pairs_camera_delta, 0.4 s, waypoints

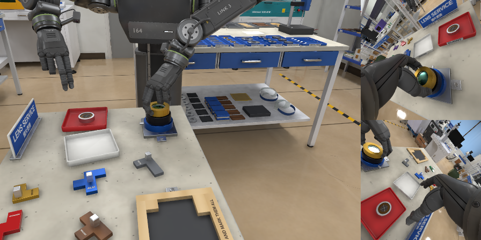R -286 -103 672, -3 88 47, 48 43 -77, 81, tips 12 -10 103, 20 88 105, 5 90 106, -8 34 56, -18 33 50. L -59 -36 728, -2 88 48, 67 -34 65, 52, tips 13 -8 105, 19 -72 105, 4 -72 105, -8 -33 50, -18 -33 44. Base. Camera 381, 3 -88 -47

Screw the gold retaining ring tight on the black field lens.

R: position x=+0 y=+0 z=+0 thumb thumb_x=+0 thumb_y=+0 thumb_z=+0 index index_x=+0 index_y=+1 index_z=+0 middle middle_x=+0 middle_y=+0 middle_z=+0 ring ring_x=+0 ring_y=+0 ring_z=+0 little little_x=+0 little_y=+0 little_z=-1 | L: position x=+0 y=+0 z=-1 rotation rx=-2.0 ry=+38.9 rz=+21.8 grip=-15 thumb thumb_x=+1 thumb_y=-24 thumb_z=-4 index index_x=-1 index_y=+14 index_z=-1 middle middle_x=+0 middle_y=+14 middle_z=-3 ring ring_x=+0 ring_y=-1 ring_z=-2 little little_x=+0 little_y=-1 little_z=-1 | base forward=+0 left=+0 turn_left=+0.0
